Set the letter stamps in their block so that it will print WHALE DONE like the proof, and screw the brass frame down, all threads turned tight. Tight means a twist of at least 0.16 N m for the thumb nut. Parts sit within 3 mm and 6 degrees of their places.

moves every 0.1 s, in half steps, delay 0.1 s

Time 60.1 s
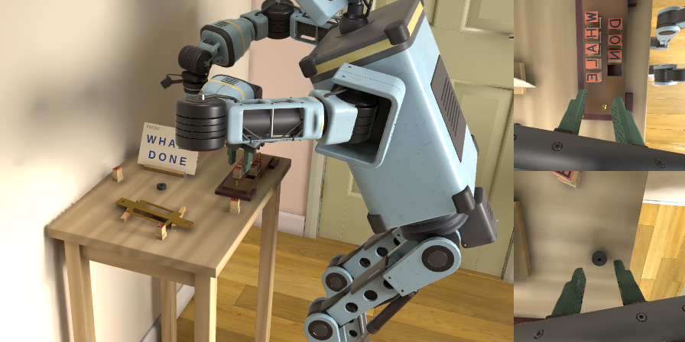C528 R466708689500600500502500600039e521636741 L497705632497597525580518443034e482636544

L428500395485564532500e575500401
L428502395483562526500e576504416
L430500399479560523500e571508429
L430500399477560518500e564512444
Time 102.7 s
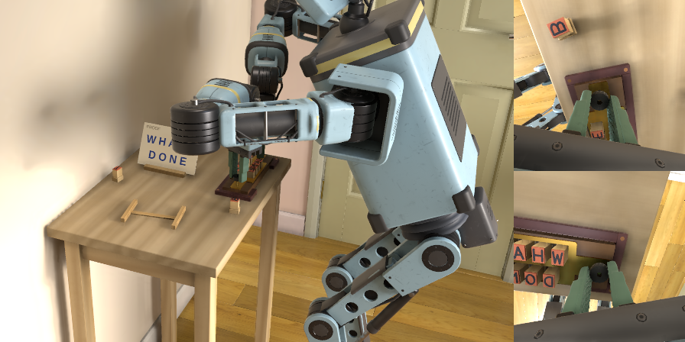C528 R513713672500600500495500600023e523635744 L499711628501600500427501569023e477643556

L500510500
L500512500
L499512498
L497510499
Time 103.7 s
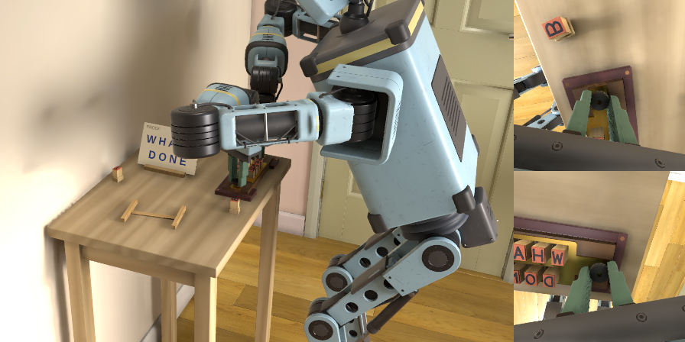C528 R513713672500600500495500600023e523635744 L499714628500600500427500569023e478645556

R497508497498618501500 L499504498501618502500e501490502
R497508497498620501500 L499504498499622503500
R497508497498622501500e501510502 L497504499499622503500e498486505
R497508497498622501500e501508502 L498504501501620502500
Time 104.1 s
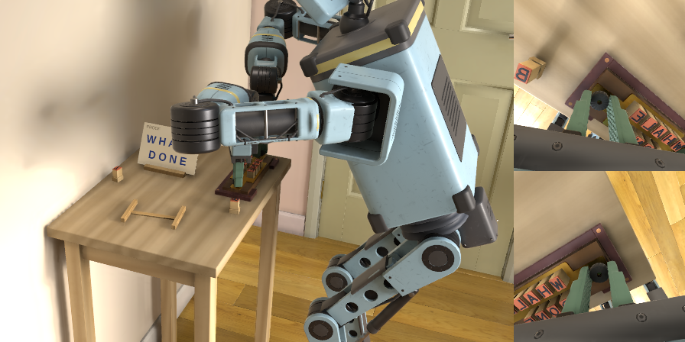C528 R513713672501600500567499574023e523638745 L499714628500600500499500600022e477642556

R497508497499620503500e500512500 L498504501501620502500
R497508497499620503500e501514502 L498504501499622503500
R497508497499622503500e500516500 L498504501499622503500
R495508498499622503500e500514500 L498504501499622503500
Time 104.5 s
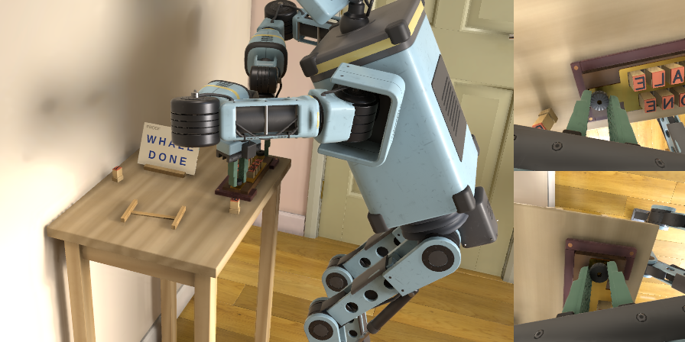C528 R513713672501600500600499494022e524639745 L499714628501600500577500564022e477639556

R495508498501622502500e499514498 L498504501499622503500
R495508498501620502500e499514498 L498504501499620503500
R495508498501620502500e499512498 L498504501499620503500
R495508498501620502500e499514498 L498504501500620504500
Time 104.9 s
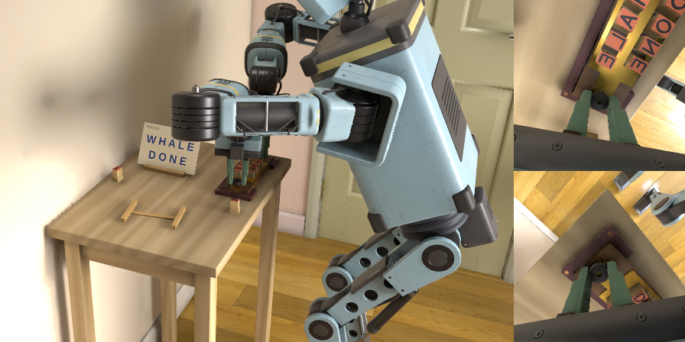C528 R513713672501600499557499418022e524641746 L499714628501600500598499480022e477637557

R496508500503620501500e499516496 L498504501501622504500
R496508500503620501500e499516496 L498504501501620502500
R496508500503620501500e499516496 L500504500501620502500
R497508499503622501500e499516496 L500504500501622504500
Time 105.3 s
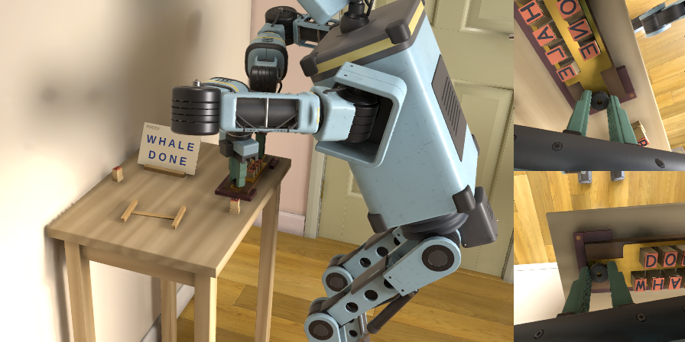C528 R513713672501600499473499404022e525644747 L499714628501600500546499411022e477634558

R497508499502624499500e499516496 L500504500501622504500
R497508499502614499500e499514496 L500504500501614502500
R497508499502572499500e498512494 L500504500501572502500
R497508499502526499500e497504499 L500504500500526500500
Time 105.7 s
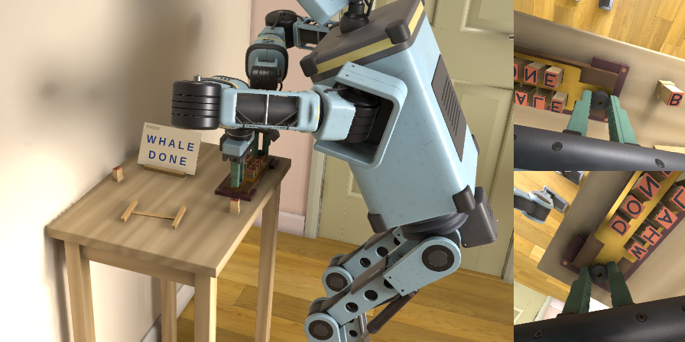C528 R513713672500600499408500460022e525646747 L498714628500600500461500408022e477632559

hold
hold
R498500501500500500500 L498500501
hold
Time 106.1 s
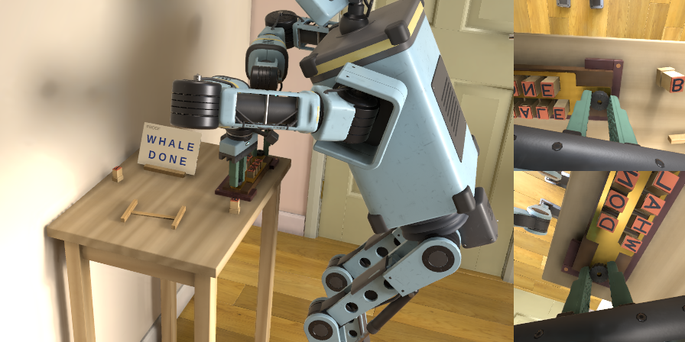C528 R513713672500600499404500470022e525646747 L498714628500600500451500413022e477632559

hold
hold
R500500500500500500511 L500500500500500500511
hold
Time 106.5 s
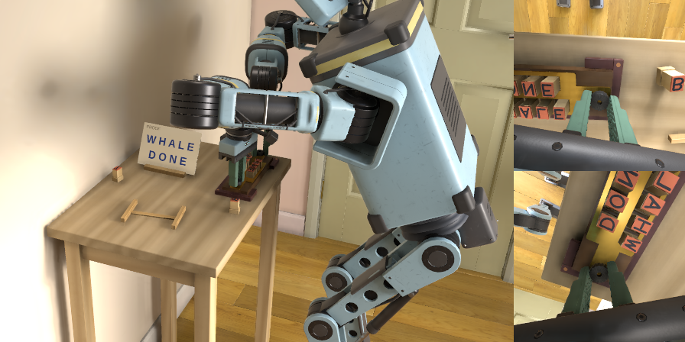C528 R513713672500600499405500470022e525646748 L498714628500600500451500413022e477632559

hold
hold
R500500500500498500500 L502502499500498500500
R499500498502462499500 L502502499502464499500
R499500498502418499500 L502502499502420499500
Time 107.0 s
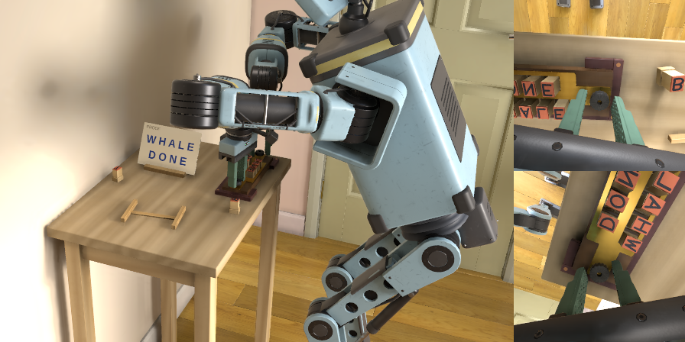C528 R513713672500600499405500470033e525646748 L498714628500600500452500412033e477632559

R499500498500392500500 L500502500502396499500e500506500
R500500500500386500500e499488498 L500502500500392500500
R501500502500386500500 L500500500499390498500
R500500500500388500500 L500500500502390499500
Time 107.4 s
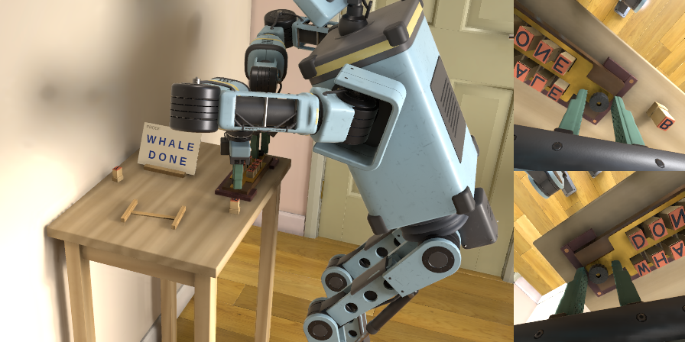C528 R513713672500600500449500414033e524645747 L499714628500600500519500402033e477633559

R502504499500386500500e497486499 L501502497502388499500
R499498498500384500500 L500500500502390499500
R500498500500386500500 L500500500502390499500e501512497
R500500500500388500500 L498500501500390500500
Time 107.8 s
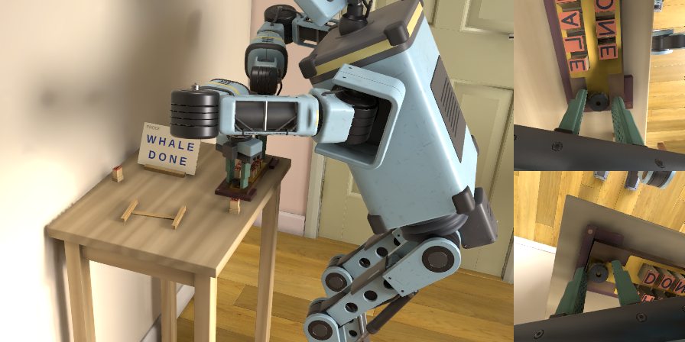C528 R513713672500600500531500405033e524642746 L499714628500600500585500447033e477637558

R500502500500386500500 L500500500501390497500e501506497
R500502500500384500500 L500502500501388497500
R498498501500386500500 L500500500500390500500
R500500500500386500500 L500500500500390500500e500510500
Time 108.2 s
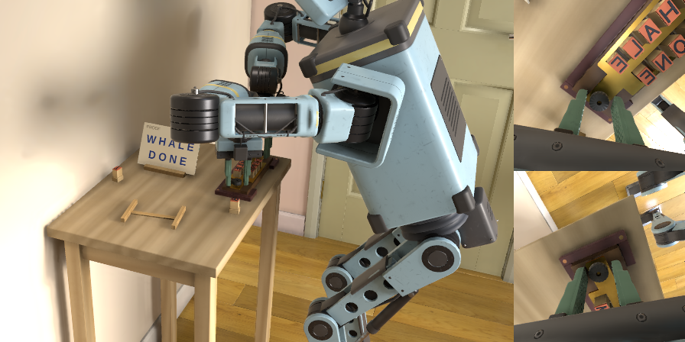C528 R513713671500600499592500460033e524641746 L498714628501600500596499527033e477638557

R500500500500384500500 L500500500502388499500
R500500500502384499500e499488496 L500500500502388499500e500510496
R500500500502386499500 L502500499500390500500
R500500500500386500500 L500500500500390500500e499510498
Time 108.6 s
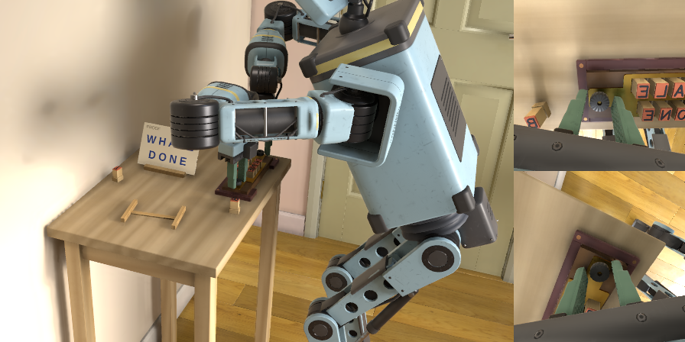C528 R513713672500600500590500543033e524639745 L498714628500600500546500589033e477641556

R500500500500386500500 L500500500501390497500
R500500500500386500500e499490498 L500500500502390499500e501508497
R500500500500388500480 L500500500500392500480
R500500500500424500500 L500500500500426500500
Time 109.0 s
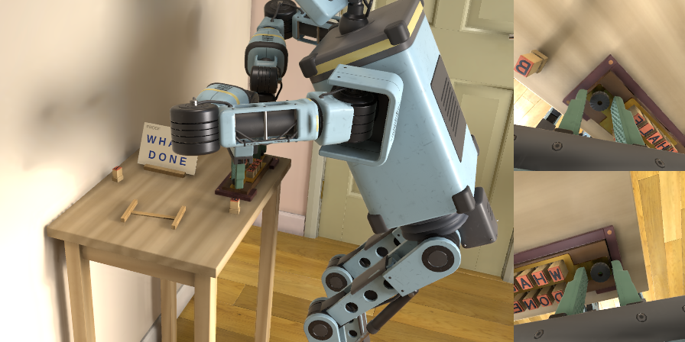C528 R513713672500600500527500596033e523637745 L499714628500600500466500594033e477643556

R500500500500470500500
L500500500502494499500
R499500498499502498500 L500500500500502500500
R499500498499538498500 L500500500500538500500e500488504
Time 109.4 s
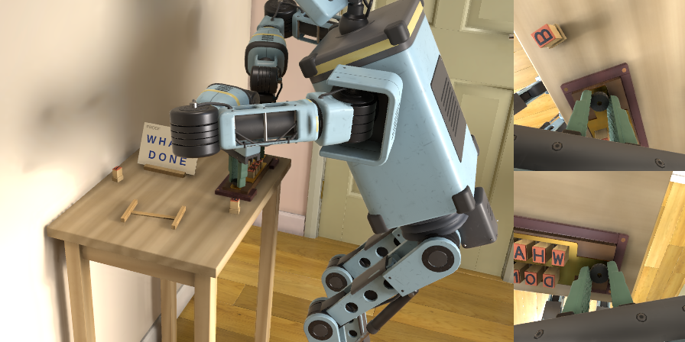C528 R513713672500600500493500600022e524637745 L499714628500600500437500578023e477644556

R499500498500584500500 L500502500500584500500
R499500498500610500500e499504498 L500502500500608500500
R499500498500614500500 L500500500500612500500
R499500498498618501500 L500502500499616503500e499488507
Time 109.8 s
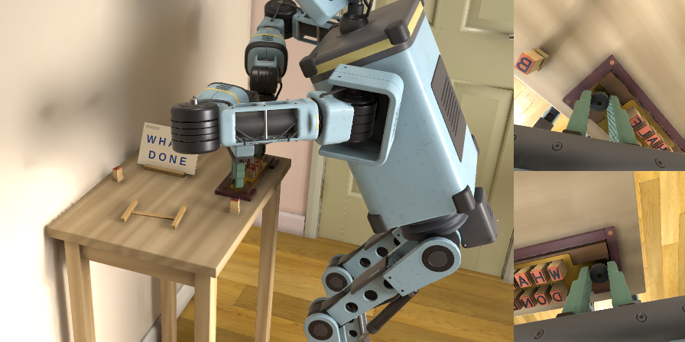C528 R513713672500600500542500591022e524638745 L499714628500600500483500599023e477642556

R499500498498618501500 L500502500499618503500
R499500498500620500500e499508498 L500502500499618503500
R499500496500622500500 L500502500499620503500
R499500496498622501500e500504500 L500502500499622503500e499484507
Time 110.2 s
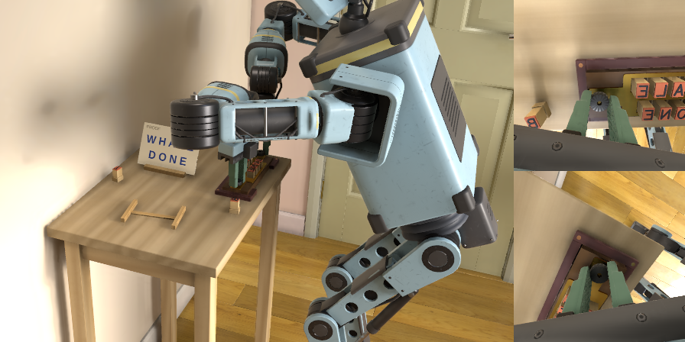C528 R513713672501600500596499527022e524639746 L499714628500600501564499577023e477640556

R497500497501620502500 L500502500499620503500
R497500497501622502500 L500502500499618503500
R497500497498624501500 L500502500499620503500e499488507
R497500497498622501500 L500502500500620504500
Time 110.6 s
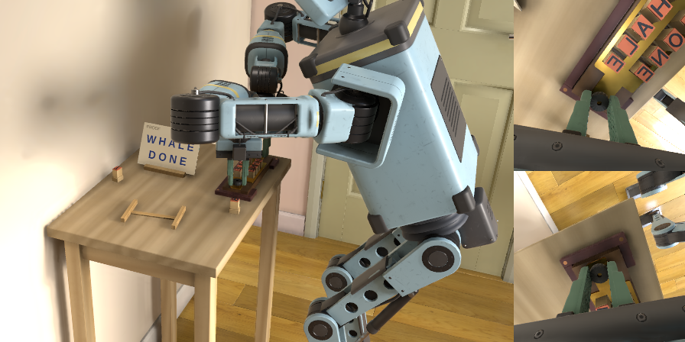C528 R513713672501600500581500441022e524641746 L499714628501600501600499497023e477638557

R497500497501620502500e499506498 L500502500500618504500e497486510
R499500496500620500500 L500502500500620504500
R497500497500622500500 L500502500499620503500
R497500497500622500500e500508500 L498502501501618502500e500488504
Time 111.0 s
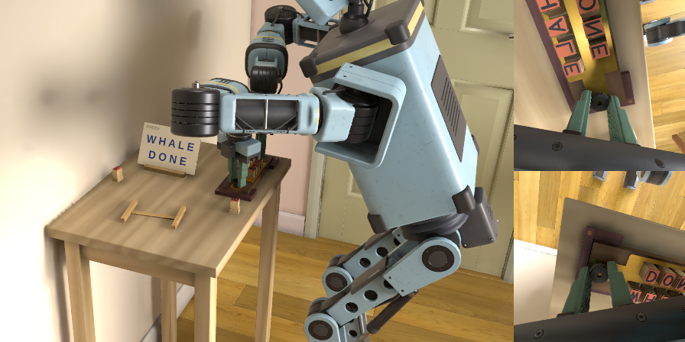C528 R513713672500600500505500400022e524643747 L499714628501600500560499420023e477635558

R497500499500622500500 L500502500501620502500
R497502499500622500500 L500502500501622504500
R497502499500620500500e499510498 L500502500501618502500e501490502
R497500499502590499500 L500502500503588501500
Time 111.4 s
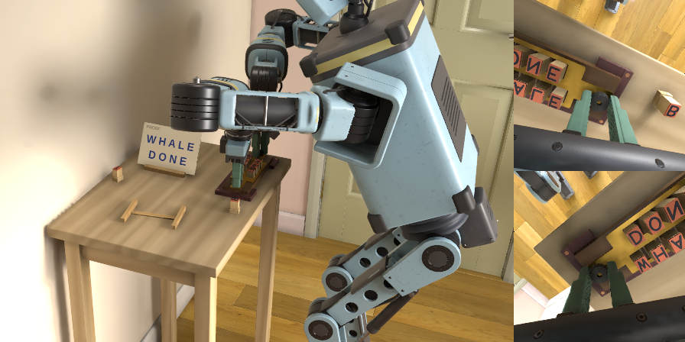C528 R513713672500600499425499434022e525646747 L499714628500600499475499403023e477633559

R499500498502542499500 L500502500503540501500
hold
hold
R500500500502502499511 L500502500502500499510
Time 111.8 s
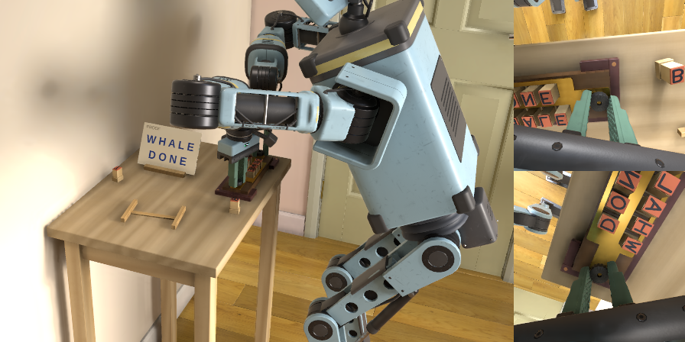C528 R513713672500600499405500469022e525646747 L499714628500600500440500420023e477632559

hold
hold
hold
R500502500500488500500 L500498500501488502500
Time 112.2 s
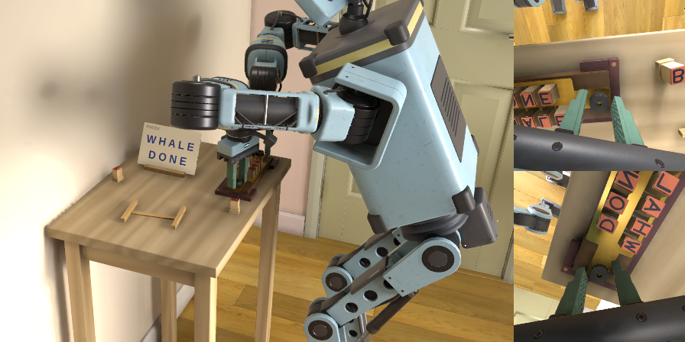C528 R513713672501600500405500469033e524646747 L499714628501600500439500420033e477632559

R500500500500448500500 L500498500500448500500
R500500500500406500500 L500500500500408500500e499502496
R500500500500388500500 L498500501502388499500
R500500500500388500500e499488496 L500500500502388499500
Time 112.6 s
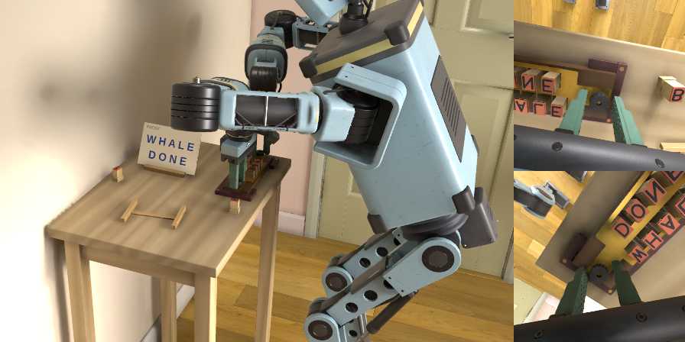C528 R513713672501600500422500437033e524646747 L499714628500600500472500404033e477633559

R500500500500386500500 L500500500501386497500
R500500500500386500500 L500500500500386500500e499510496
R500500500500386500500 L500502500500386500500e499508496
R500500500500386500500 L500500500502388499500
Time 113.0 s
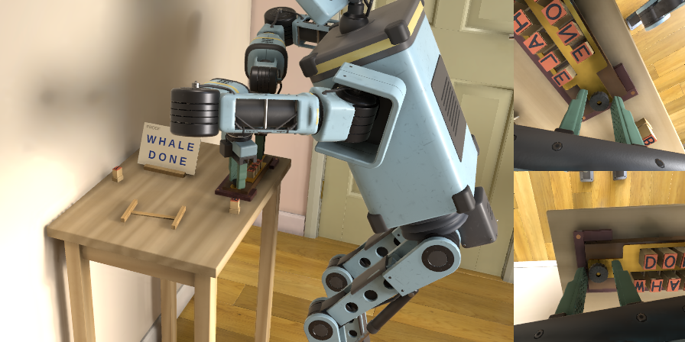C528 R513713672500600500497500400033e524644746 L499714628500600500554500416033e477635558

R500500500500386500500e500486500 L500500500502388499500e498508494
R500500500500386500500 L500500500501386497500
R500498500500386500500 L500498500502386499500e500506496
R500500500499384498500 L500500500500384500500
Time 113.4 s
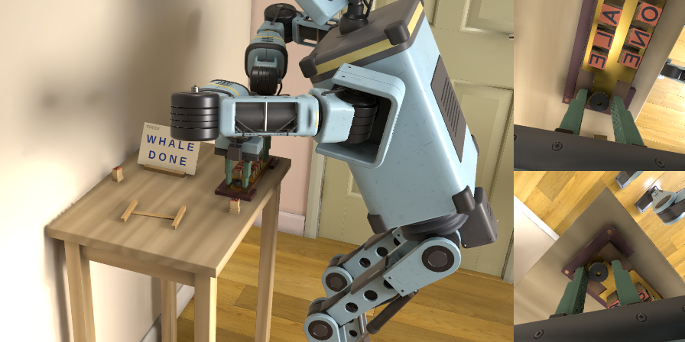C528 R513713672500600500572500431033e524641746 L499714628500600500599500484033e477637557

R500500500499386498500 L500500500499386498500
R499500503500386500500e499488498 L500500500501386497500e502508499
R501500502500384500500 L500500500502384499500
R502500499500384500500 L500500500500386500500
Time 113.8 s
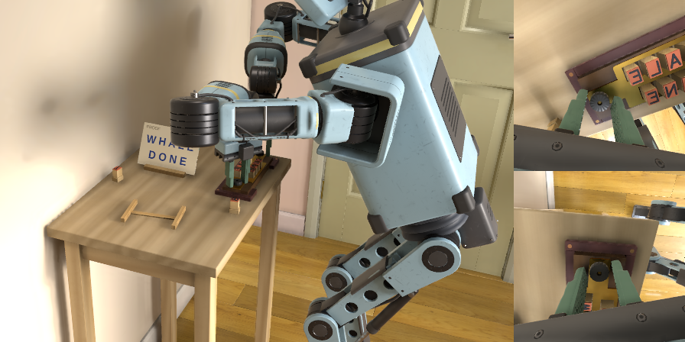C528 R513713672500600500600500509033e524640746 L499714628500600500577500564033e477640557

R499500498500384500500e499492496 L500502500500386500500e499512498
R498500501500388500500 L500500500502388499500
R498500501500388500500 L500500500502386499500e501508497
R500500500500386500500 L500500500501384497500
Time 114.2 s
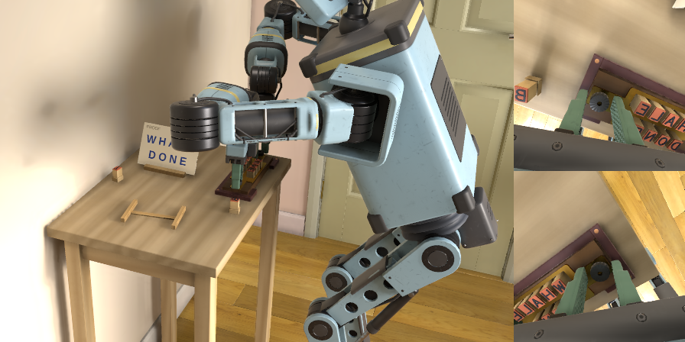C528 R513713672500600500558500581033e524638745 L499714628500600500503500600033e477642556

R500500500500396500480 L500500500499398498481
R500500500500438500500 L500500500500440500500
Re499492498 L500500500500478500500
R500500500500498500500 Le500494504
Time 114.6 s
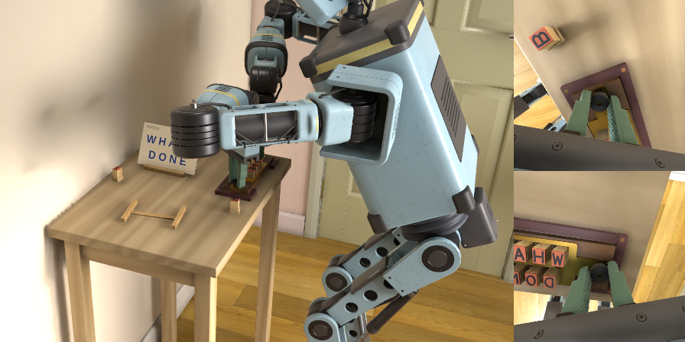C528 R513713672500600500492500600023e524637745 L499714628500600500438500579023e478645555

R502500499500510500500 L500500500500512500500
R500500500500552500500 L500500500500554500500
R500500500500592500500 L500500500501594502500e500490500
R500500500500612500500 L500500500501610502500
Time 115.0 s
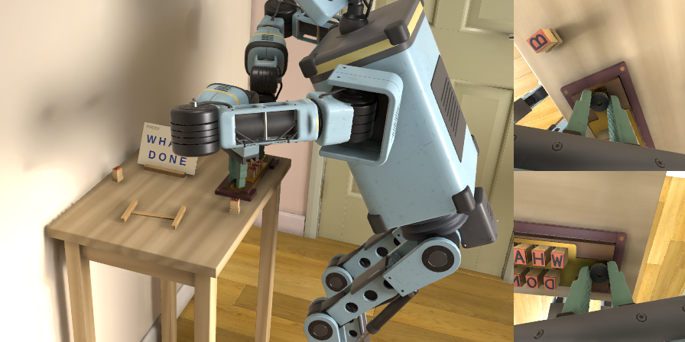C528 R513713672500600500507500600023e524637745 L499714628500600500451500587023e477644556

R499500498500614500500e500504500 L500500500499612503500e499486507
R499500498500618500500 L500500500499618503500
R499500498500618500500 L500500500499618503500
R499500498500618500500e501506502 L500500500499618503500e498486505
